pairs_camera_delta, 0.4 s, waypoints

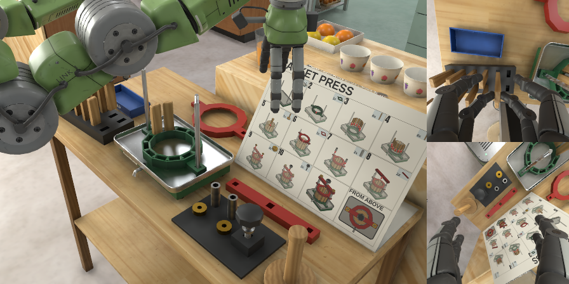R 121 -107 811, -1 81 58, -4 -58 81, 126, tips 18 -74 147, 18 74 147, -18 74 147, -18 -74 147. L -284 -193 1237, 0 81 58, 74 40 -55, 53, tips 18 34 147, 18 -34 147, -18 -11 148, -18 11 148. Base. Camera 728, 1 -81 -58

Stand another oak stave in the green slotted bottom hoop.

R: position x=+0 y=+0 z=+0 rotation rx=+0.1 ry=+0.0 rz=+0.0 middle middle_x=+0 middle_y=+0 middle_z=+0 | L: position x=+38 y=-46 z=-43 rotation rx=-0.3 ry=+7.9 rz=+5.5 grip=+1 index index_x=+0 index_y=-1 index_z=+0 middle middle_x=+0 middle_y=+18 middle_z=-8 ring ring_x=+0 ring_y=-18 ring_z=-8 | base forward=+0 left=+0 turn_left=+0.0
